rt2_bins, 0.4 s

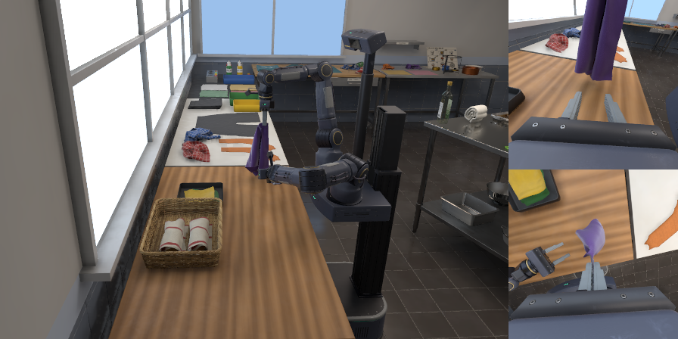R 401 -170 312, 0 0 -100, -17 -99 0, 2. L 405 -42 99, 15 -92 -37, -99 -17 0, 43. Base. Camera 616 1813 905, -8 -92 -39, -100 8 2

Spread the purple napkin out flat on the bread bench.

0 128 128 128 128 128 128 245 128 128 128 128 128 128 156 128 128 128
